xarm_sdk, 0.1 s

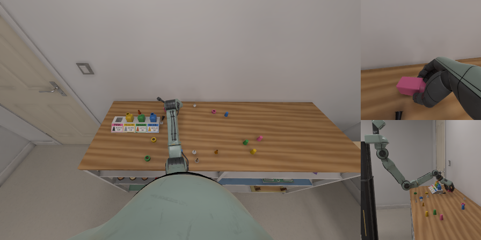R 783 132 66, 23 35 -91, 85 -53 0, 37, tips 19 28 149, 31 83 150, 8 84 150, -14 52 67. Base. Head 5 50. Camera 107 6 758, 64 5 -77, 8 -100 0
arm.set_servo_cartesian([782.9, 131.7, 66.3, 179.7, -24.9, 58.0])
arm.set_gripper_position(271)
arm.move_thumb(19.4, 27.9, 148.6)
arm.move_index(30.7, 83.4, 150.0)
arm.move_middle(8.3, 84.0, 149.5)
arm.move_ring(-13.6, 52.2, 66.8)
base.move(0.0, 0.0, 0.0)
head.move(4.6, 50.4)

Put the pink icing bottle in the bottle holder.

arm.set_servo_cartesian([784.2, 129.7, 78.1, 179.9, -15.6, 60.4])
arm.set_gripper_position(162)
arm.move_thumb(21.5, 55.3, 140.5)
arm.move_index(29.0, 68.6, 146.1)
arm.move_middle(7.3, 69.4, 144.7)
arm.move_ring(-13.5, 52.3, 66.9)
head.move(4.7, 50.4)
